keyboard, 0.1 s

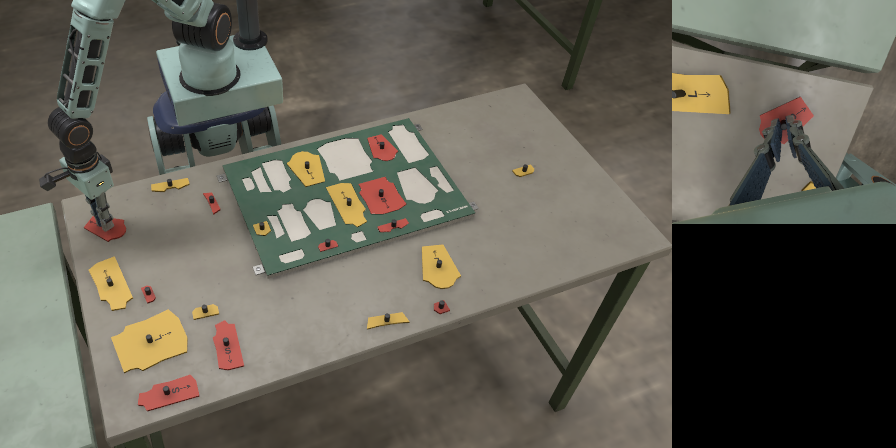R -512 1205 1049, 0 100 0, -74 0 67, 10. Base. Camera 1222, 1 76 66, 100 -2 0

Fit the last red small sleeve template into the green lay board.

> r5 x10
